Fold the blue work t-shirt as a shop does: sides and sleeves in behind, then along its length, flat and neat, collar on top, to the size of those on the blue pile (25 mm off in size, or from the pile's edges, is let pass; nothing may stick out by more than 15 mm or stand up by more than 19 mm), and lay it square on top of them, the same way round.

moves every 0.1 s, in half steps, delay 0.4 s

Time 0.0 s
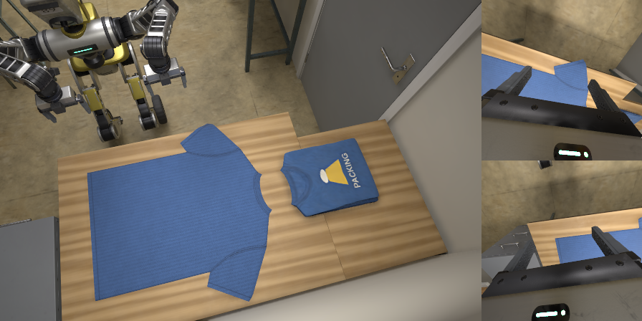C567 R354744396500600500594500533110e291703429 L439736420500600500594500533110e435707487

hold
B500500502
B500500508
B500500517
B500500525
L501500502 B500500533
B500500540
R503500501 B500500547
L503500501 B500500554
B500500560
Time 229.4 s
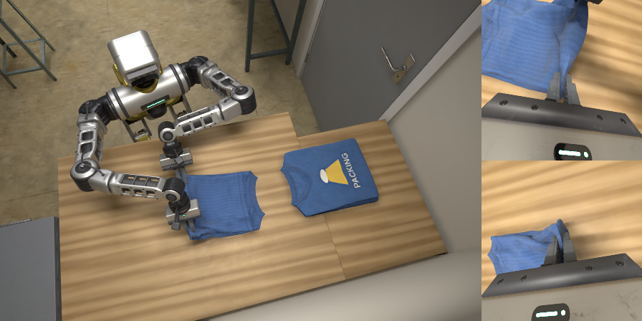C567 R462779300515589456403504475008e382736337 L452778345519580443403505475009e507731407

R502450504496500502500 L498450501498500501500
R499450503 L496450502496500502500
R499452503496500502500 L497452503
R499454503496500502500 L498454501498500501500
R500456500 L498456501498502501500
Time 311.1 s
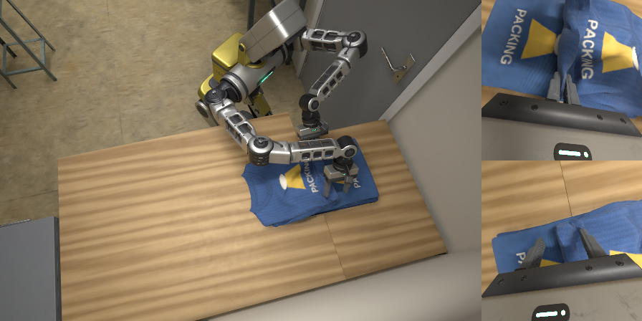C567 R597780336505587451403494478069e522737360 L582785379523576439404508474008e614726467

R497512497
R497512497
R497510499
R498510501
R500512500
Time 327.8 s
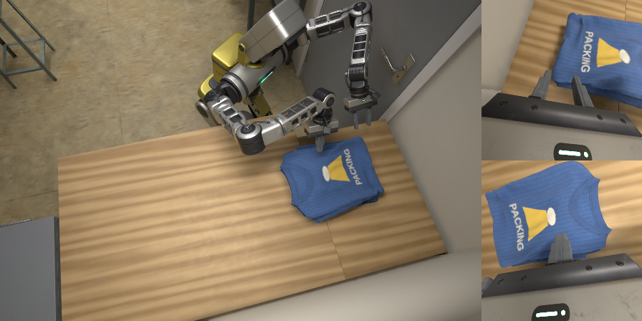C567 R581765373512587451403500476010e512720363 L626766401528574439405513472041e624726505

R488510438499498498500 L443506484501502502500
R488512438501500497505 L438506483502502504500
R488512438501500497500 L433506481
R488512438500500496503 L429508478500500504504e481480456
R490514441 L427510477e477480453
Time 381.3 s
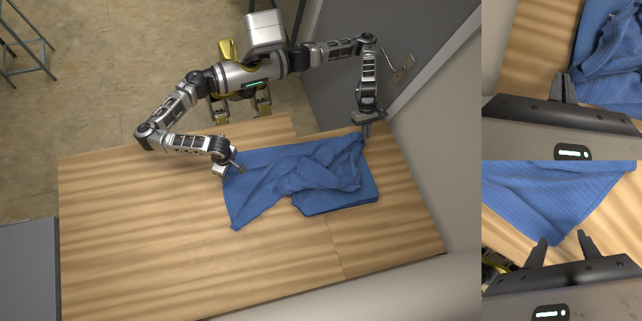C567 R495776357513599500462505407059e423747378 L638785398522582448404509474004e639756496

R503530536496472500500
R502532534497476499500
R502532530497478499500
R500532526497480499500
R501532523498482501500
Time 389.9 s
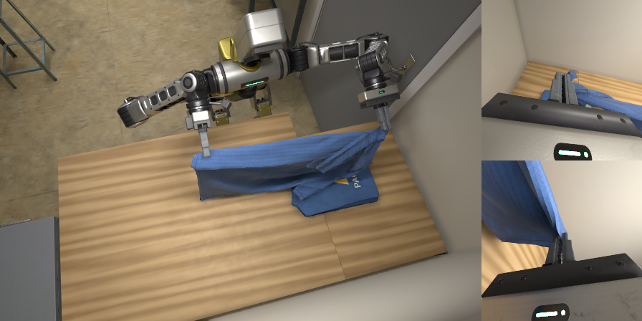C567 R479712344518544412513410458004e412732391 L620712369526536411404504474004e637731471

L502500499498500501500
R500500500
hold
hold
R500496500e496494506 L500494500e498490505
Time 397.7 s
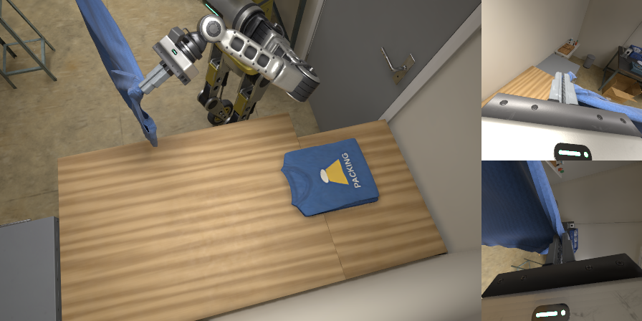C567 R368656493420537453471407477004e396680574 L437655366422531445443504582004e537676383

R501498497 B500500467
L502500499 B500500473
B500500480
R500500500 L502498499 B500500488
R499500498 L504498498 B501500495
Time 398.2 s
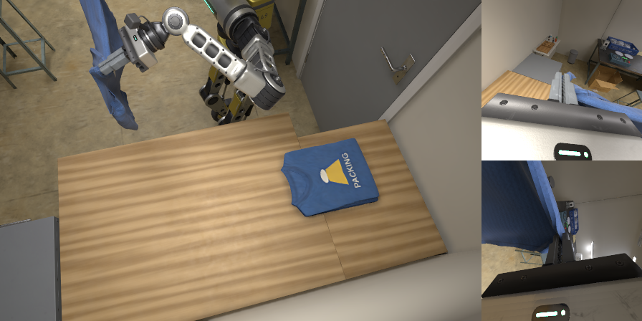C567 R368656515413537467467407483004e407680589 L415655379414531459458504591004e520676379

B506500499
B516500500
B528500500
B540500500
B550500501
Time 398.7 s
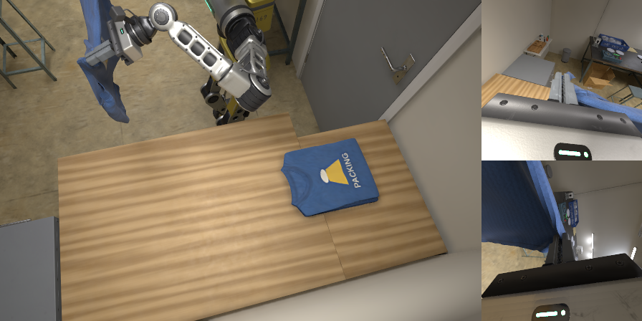C567 R369656523411537473466407485004e413680594 L408655384412531465464504593004e511677377

B557500501
B562500500
B563500500
B562500501
B559500501
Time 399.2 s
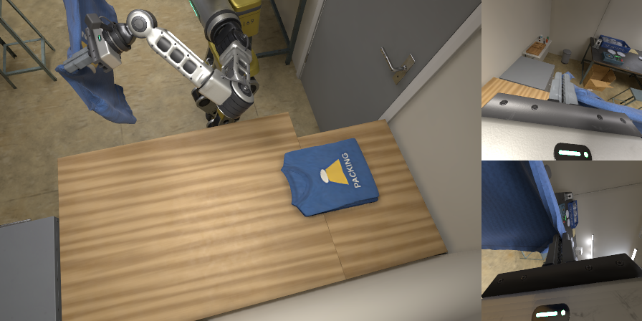C567 R354655516411537473466407485004e397680587 L393655377412531464464504593004e496677370

B553500500
B545500500
B535500500
B524500500
B511500500
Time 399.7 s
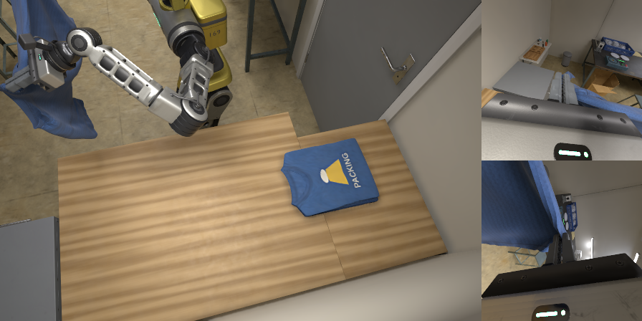C567 R320656500411537473466407485004e361680570 L359655361412531464464504593004e461677354

B503500503
B500500508
B502500516
B505500524
B507500531
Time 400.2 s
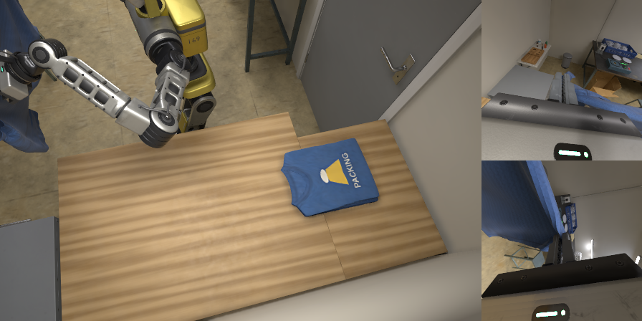C567 R307656494411537473466407484004e350680566 L346656355412531464464504593004e450677349

R499500498 L501502497 B508500538
B509501545
B510501551
L501500497 B511500557
B512500562
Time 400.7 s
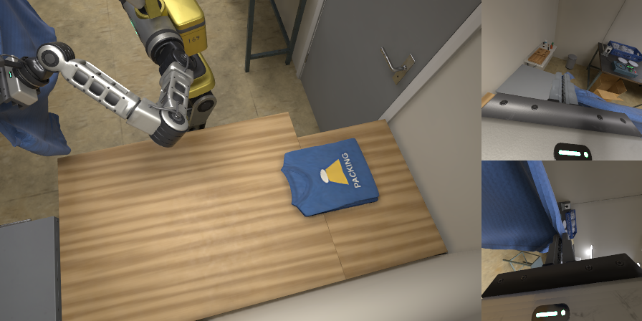C567 R305656484413537467467407482004e343680558 L354655349415531458457504590004e458677350

R500500500 B513501567
B514501571
R501500497500498500500 B514501575
L502500499 B515501578
R501498502 B515501580
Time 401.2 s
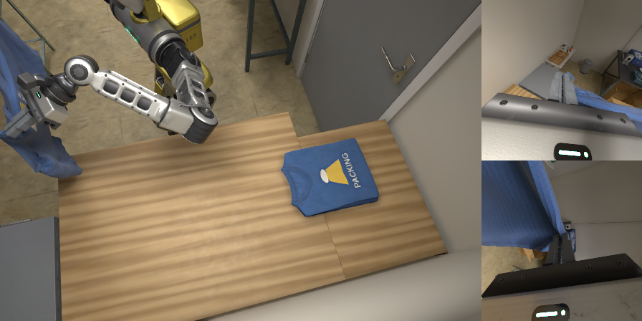C567 R301656454422537450471407476004e323680535 L376655331425531442440504580004e478677353

B516501582
B516501583
B516502583
B515502582
L503498501500498500500 B515501581
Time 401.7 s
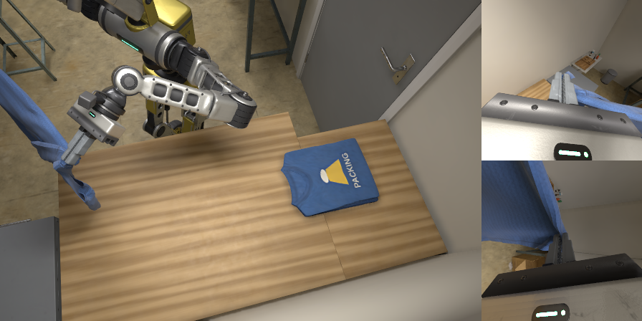C567 R307656406442537427480407468004e301680485 L417655314447531421418504557004e509677369

B515501579
L498498501 B515501576
B514501573
B513501569
B512501565
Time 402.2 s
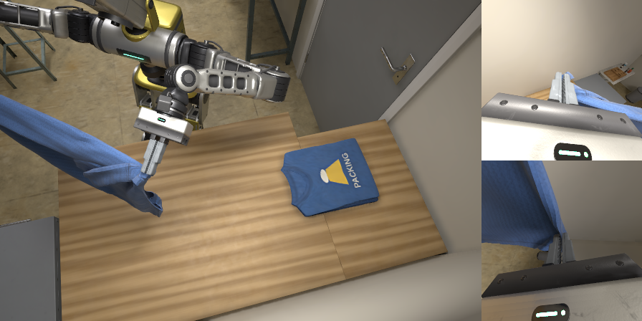C567 R328656364467537413491407464004e298680438 L461655311474531409404504528004e531677391

B512500560
B511500554
R498500501 B509500548
L500500500 B507500541
L498500501 B506500534
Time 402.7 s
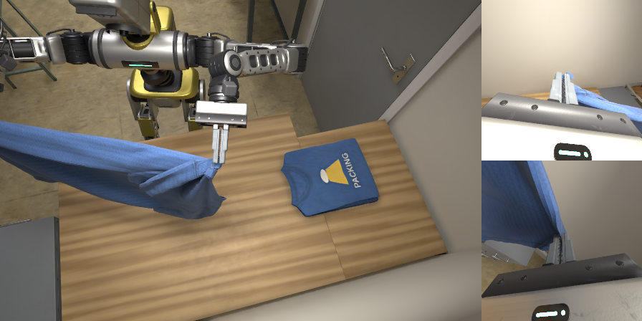C567 R352656337489537408500407463004e303680406 L494655317497531405400504504004e542677410

B505501527
R498500501 B504500520
B503500512
R496500502500502500500 L497498499 B501500505
hold
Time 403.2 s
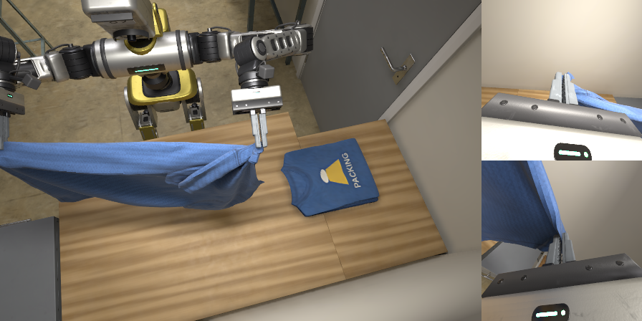C567 R374656321507537407507407463004e314680379 L517655328515531406401504486003e547677428

hold
hold
hold
L500500500
hold
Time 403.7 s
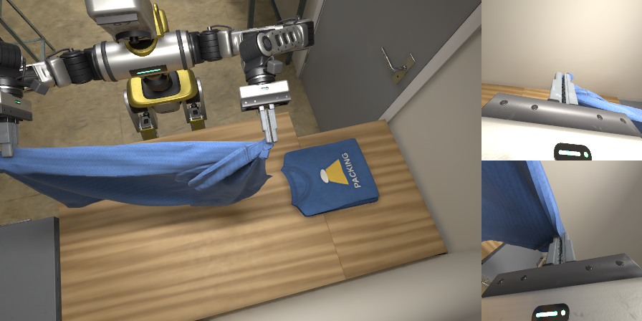C567 R377656319509537408508407463004e316680376 L521655330518531407402504483003e548677430

hold
hold
hold
hold
hold
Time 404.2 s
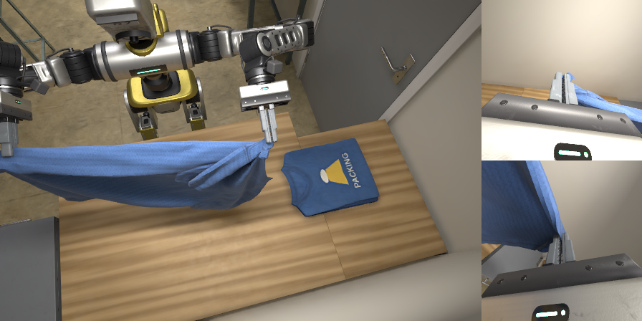C567 R377656319509537408508407463004e316680376 L521655329518531407402504483003e548677430

hold
hold
hold
hold
hold
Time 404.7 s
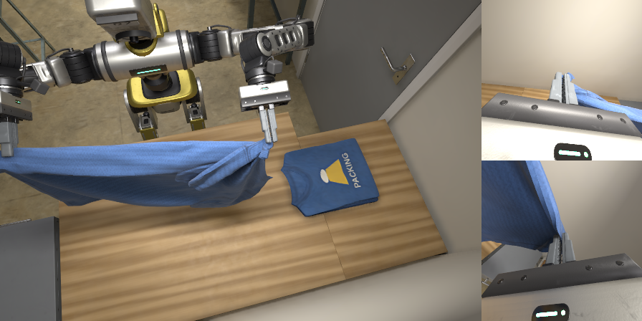C567 R378656319509537408508407463004e316680376 L521655329518531407402504483003e548677430

hold
hold
hold
R503504488 L503502492
R507506475 L507506482
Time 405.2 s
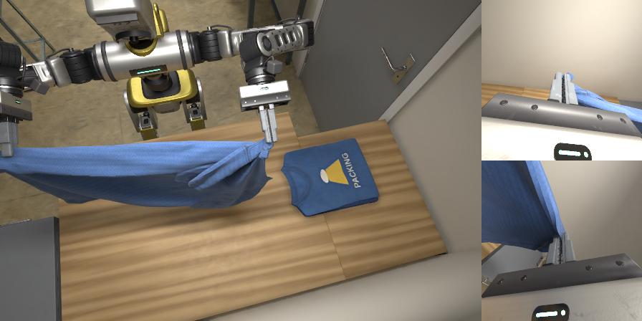C567 R377656319509537408508407463004e316680376 L521655329518531407402504483003e548677430

R510508467497498499500 L508508474
R511510465 L510510474498498501500
R511510460497498499500 L510508474
R512510458 L511510471
R513512455497498499500 L513510466497500499500
R514514452 L513512464497498499500
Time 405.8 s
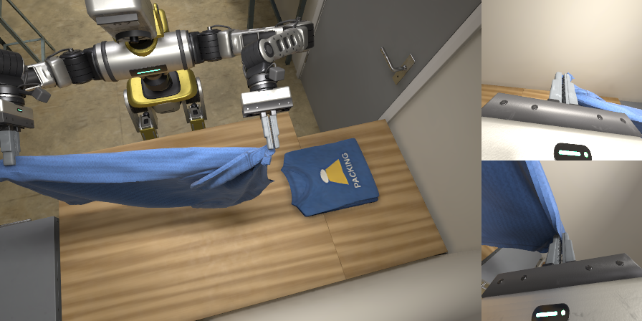C567 R379657314510536407508407464004e317680374 L522657325518531407402504483003e547677428

R514514448497496499500 L514512463
R517514444497496499500 L515512461498498501500
R517514444496498500500 L515514459
R516514443496498500500 L517514458497498499500
R517516440496496500500 L516512456496498500500e491498480
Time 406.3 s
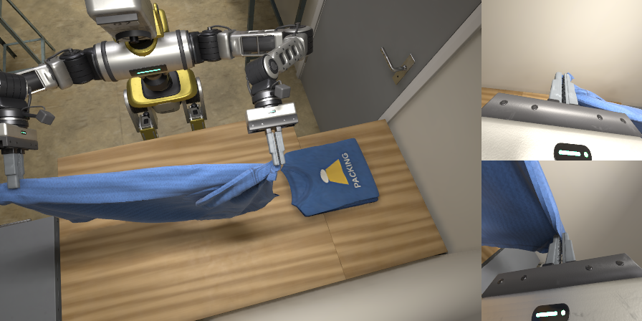C567 R383661301511535407507406466004e319682370 L525660316519530406402503481003e547678424

R519516439 L518514455
R519516439497498499500e521500482 L516512456498498501500
R518516437495498498500 L518514455498498501500
R517516438495496498500 L517514453
R518518437 L517514453497498499500
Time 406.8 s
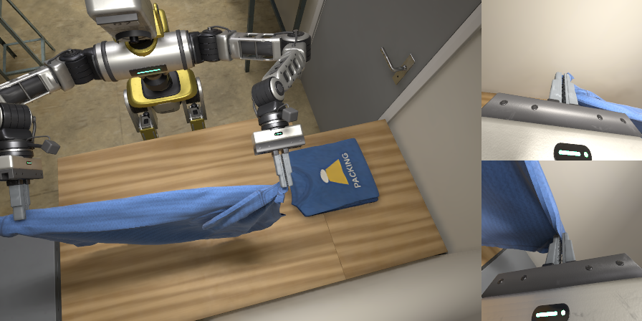C567 R388665285515532406507405469004e324685365 L530663305520528406402502480003e545678418

R518516437496498500500 L518514455496498500500
R519514439496498500500 L516514456
R517514440495498498500 L517514458498498501500
R516514443497496497500 L517514458498498501500
R516514443497496499500 L515512459
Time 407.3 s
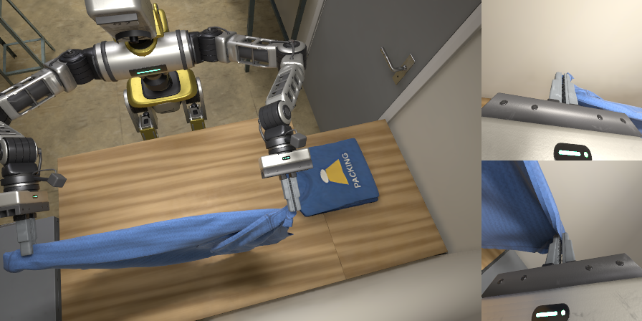C567 R394670266517529406507404472004e333686357 L535668291521526406402502479003e540679408

R515514445496498500500 L514512461497498499500
R515514450496498500500 L514512463
R514512452497498499500 L514512463498498501500
R515510454497498499500 L513508466496498502500
R514510457496498500500 L512510468
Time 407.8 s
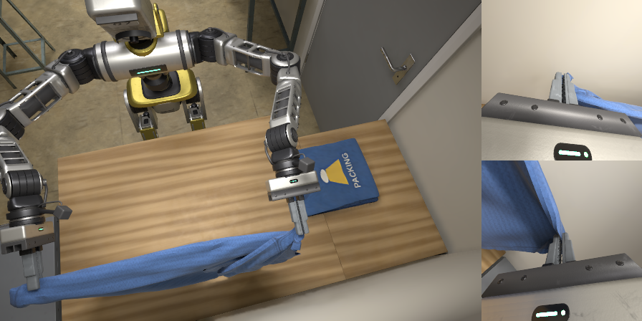C567 R398674250520526406506404474004e343688351 L539672279521525406402501478003e535681399

R511510460 L512508473
R508508464497500499500 L508508474497498499500
R510506467497500499500 L509506476
R508506473497498499500 L508506479
R504504485
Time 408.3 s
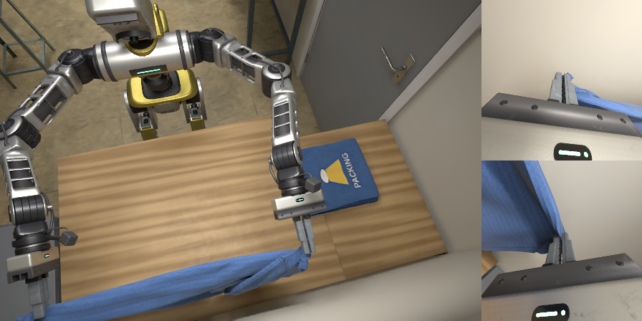C567 R402678238522524406506403477004e353689348 L542675270522523405403500477003e530683392

L501498497
hold
hold
hold
hold
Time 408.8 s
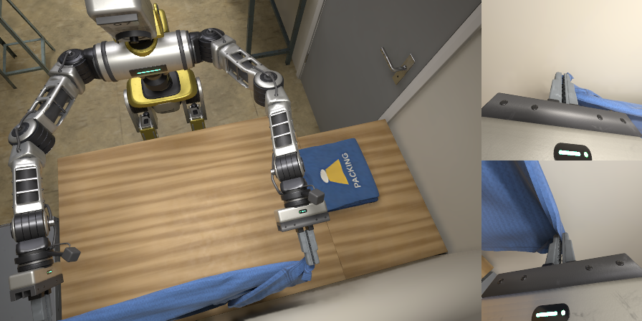C567 R404679231524523406505403478004e363689346 L544676265523522405403500477003e524684387

hold
hold
hold
hold
hold
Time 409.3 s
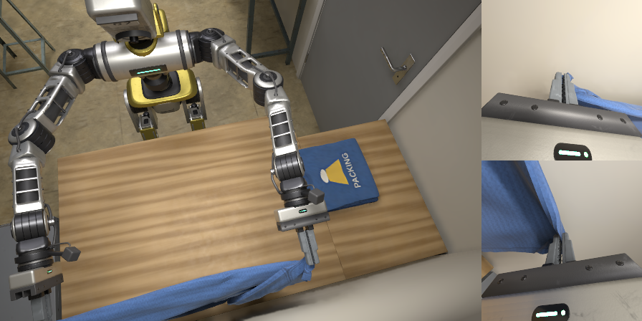C567 R404679231523523405506403478004e363689346 L544676265523522405403500477003e523684386

hold
hold
hold
hold
hold
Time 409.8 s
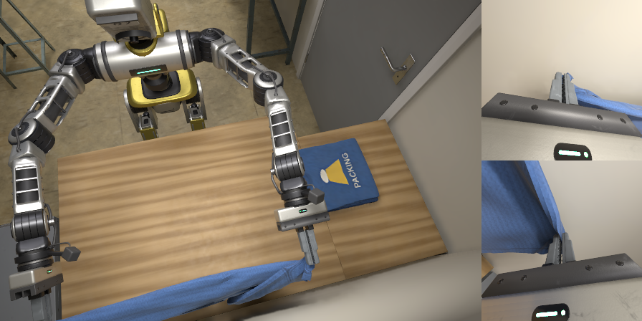C567 R404679232523523405506403478004e363689346 L544676266523522405403500477003e523684386

hold
hold
hold
hold
hold
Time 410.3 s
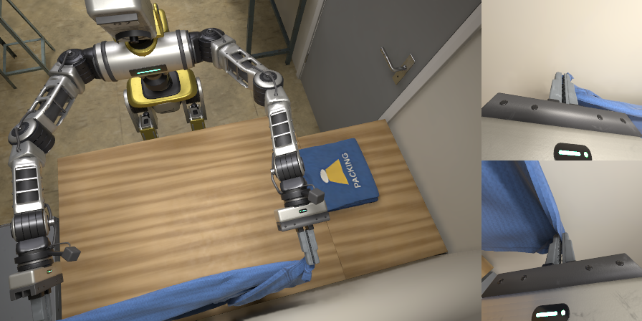C567 R404679232523523405506403478004e363689346 L544676266523522405403500477003e523684386

hold
hold
hold
hold
hold
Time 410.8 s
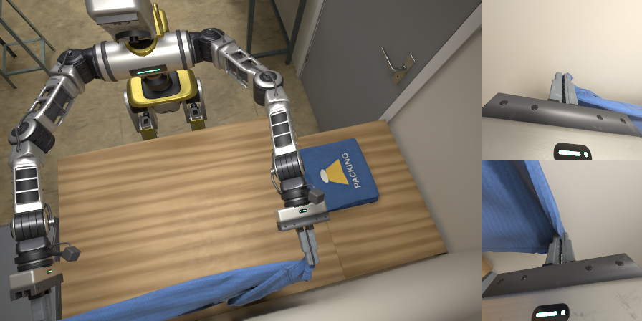C567 R404679232523523405506403478004e363689346 L544676266523522405403500477003e523684386

hold
hold
hold
hold
R498508510501502502500 L498506510
R495518519503502501500 L495512519
